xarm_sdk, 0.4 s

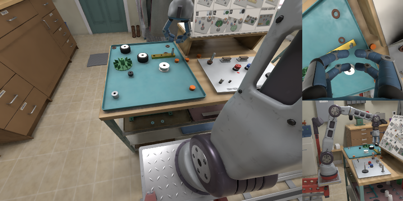R 804 -14 89, 0 0 -100, -46 -89 0, 11, tips 18 -14 130, 18 12 130, -18 12 130, -18 -12 129. Base. Camera 318 179 317, 57 -9 -81, -16 -99 0
arm.set_servo_cartesian([803.8, -13.6, 89.3, -179.7, -0.1, -27.5])
arm.set_gripper_position(73)
arm.move_thumb(18.3, -14.4, 129.7)
arm.move_index(18.4, 12.3, 129.5)
arm.move_middle(-18.4, 12.5, 129.6)
arm.move_ring(-18.4, -12.1, 129.2)
base.move(0.0, 0.0, 0.0)

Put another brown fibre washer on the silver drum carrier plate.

arm.set_servo_cartesian([755.0, -100.9, 114.7, -180.2, 0.3, -40.1])
arm.set_gripper_position(111)
arm.move_thumb(18.7, -16.4, 130.8)
arm.move_index(18.4, 16.1, 130.7)
arm.move_middle(-18.4, 16.7, 130.4)
arm.move_ring(-18.4, -16.0, 131.0)
